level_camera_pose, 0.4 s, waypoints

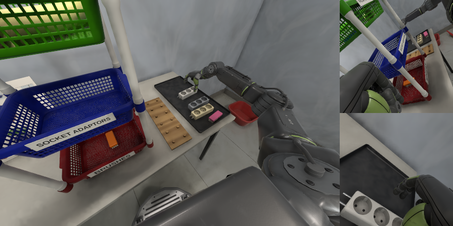R 139 450 653, -11 98 14, -58 -17 79, 75, tips 15 2 124, 24 92 126, 6 92 126, -10 40 66, -22 39 59. L -458 187 -74, 19 95 24, -59 30 -75, 0, tips 21 -44 80, 17 -48 124, 6 -44 74, -10 -40 66, -22 -39 59. Base. Head -22 48. Camera 530, 0 74 67, 100 0 0
R535612413489598514442483579075t500500500i500500500m500500500r500500500l500500500 L385547231519595524441530425000t500500500i500500500m500500500r500500500l500500500 B500500500 E500500

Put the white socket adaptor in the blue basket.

R534619414489599514442483579066t500505500i500496500m500495500 L386547231519595523442530425000t501499500
